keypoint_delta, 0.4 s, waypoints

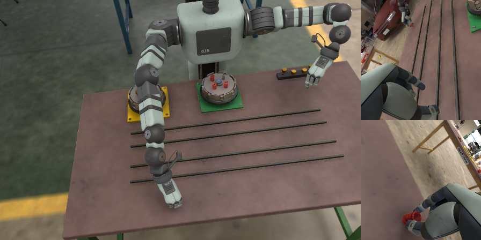R -106 1026 456, -1 100 1, 44 1 -90, 6, tips 13 25 104, 13 50 106, 6 37 56, -9 34 50. L 436 892 871, 0 100 0, 69 0 73, 20, tips 13 -17 105, 13 -62 105, 5 -36 62, -8 -34 55. Base. Camera 1052, -7 78 63, 100 9 0

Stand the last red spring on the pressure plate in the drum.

R510460520503500495497500505t502513496i502487496m500500498r500501497 L500501499498499497504499504t500500500i500500500m500500499r500500499 B499500500
